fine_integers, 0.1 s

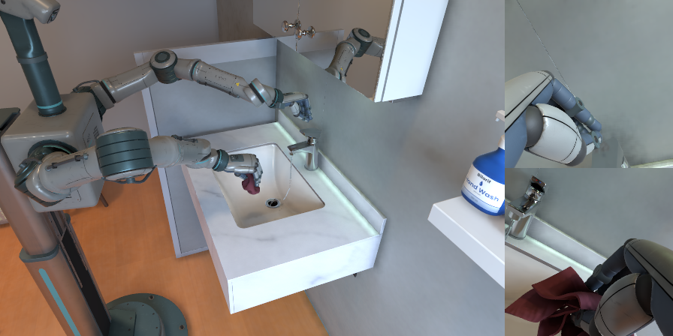R 586 -41 948, 37 12 -92, 93 0 37, 8, tips 15 32 122, 22 55 121, 4 55 126, -13 49 120, -28 50 106. L 804 136 1051, 49 -4 -87, -79 -44 -43, 0, tips 15 -45 122, 21 -55 121, 4 -51 123, -13 -52 120, -28 -54 107. Camera 449 -924 1618, 12 81 -58, 99 -16 -1
58598,-4084,94837,20377,20814,5211,766,1510,3235,12205,2242,5489,12113,382,5513,12617,-1277,4871,11955,-2766,5010,10575,80380,13586,105146,-23890,15055,-6601,0,1500,-4457,12166,2111,-5522,12118,426,-5102,12286,-1250,-5180,11970,-2751,-5378,10697

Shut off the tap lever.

58577,-4056,94849,20356,20808,5230,0,2194,7619,9563,1827,2855,10744,607,3436,11579,-1249,4748,11904,-2762,5014,10575,80762,13703,104774,-23862,15044,-6668,13,1555,-4910,12027,2092,-5378,12077,453,-4960,12244,-1248,-5185,11894,-2760,-5323,10667
